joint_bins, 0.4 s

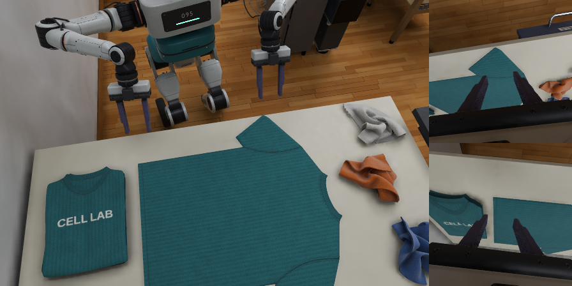R joints 132 56 -113 107 -95 81 -117, 546 -319 963, 53 -15 -84, 26 97 -1, 63. L joints 130 43 -115 102 -83 66 -134, 565 183 948, 50 -10 -86, 20 98 0, 63. Torso joints 197. Base. Camera 1138 -237 1871, -43 15 -89, 35 94 -2

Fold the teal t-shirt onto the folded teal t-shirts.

101 108 118 71 154 110 82 100 109 100 123 95 144 131 117 100 127 128 128 128
